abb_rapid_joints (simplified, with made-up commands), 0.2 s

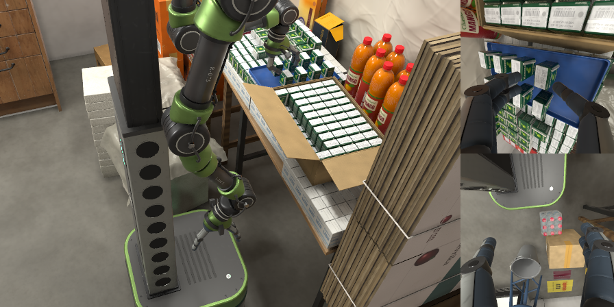R joints 1 -24 59 -1 -75 -1, 56 -221 700, 0 0 -100, 100 0 0, 126, tips 0 -75 146, 12 74 147, -12 74 147. L joints 3 -5 105 0 -111 0, 470 243 995, 47 3 -88, -88 -5 -47, 48, tips 0 33 145, 12 -32 146, -12 -32 147. Torso joints 842. Base. Camera -231 -987 1976, 26 64 -72, 94 -33 5
T_ROB_R: MoveAbsJ [1.2,-24.0,58.7,-0.6,-74.7,-0.8], v10, fine, tool0;
T_ROB_R: g_MoveTo 126.1;
T_ROB_R: Set_thumb [0.0,-74.9,145.6];
T_ROB_R: Set_index [11.5,73.7,146.7];
T_ROB_R: Set_middle [-11.5,73.7,146.7];
T_ROB_L: MoveAbsJ [3.1,-5.1,104.5,0.0,-111.3,0.4], v10, fine, tool0;
T_ROB_L: g_MoveTo 47.8;
T_ROB_L: Set_thumb [0.0,32.8,145.1];
T_ROB_L: Set_index [11.5,-32.0,146.4];
T_ROB_L: Set_middle [-11.5,-32.0,146.7];
Set_torso [841.8];
Set_base [0.0,0.0,0.0];

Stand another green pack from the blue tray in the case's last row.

T_ROB_R: Set_index [11.5,73.6,146.7];
T_ROB_R: Set_middle [-11.5,73.6,146.7];
T_ROB_L: MoveAbsJ [3.3,-1.9,96.5,0.0,-111.0,0.2], v200, fine, tool0;
T_ROB_L: g_MoveTo 48.1;
T_ROB_L: Set_thumb [0.0,32.5,145.0];
T_ROB_L: Set_index [11.5,-32.1,146.4];
T_ROB_L: Set_middle [-11.5,-32.1,146.7];
Set_base [0.2,0.0,0.0];
